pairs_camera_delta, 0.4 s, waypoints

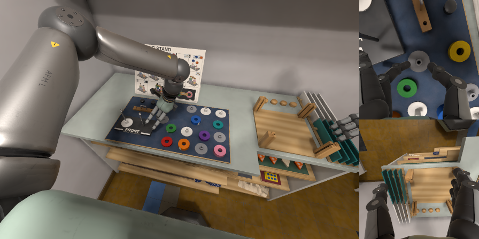R 577 49 421, 0 64 77, -98 -15 13, 126, tips 0 -75 145, 23 74 147, 0 74 147, -23 74 147. L -88 -31 723, -27 44 85, 58 -63 51, 34, tips 0 26 145, 23 -99 132, 0 -25 146, -23 -101 131. Base. Head 12 50. Camera 596, 0 -64 -77

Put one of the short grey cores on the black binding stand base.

R: position x=+0 y=+0 z=+0 rotation rx=+0.0 ry=+0.0 rz=+0.0 | L: position x=+0 y=+16 z=+20 rotation rx=-0.1 ry=-0.1 rz=+0.1 grip=-13 thumb thumb_x=+0 thumb_y=-7 thumb_z=+0 index index_x=+0 index_y=-3 index_z=-3 middle middle_x=+0 middle_y=+6 middle_z=+0 ring ring_x=+0 ring_y=-3 ring_z=-3 | base forward=+0 left=+0 turn_left=+0.0 | head pan=-0.1 tilt=+0.0
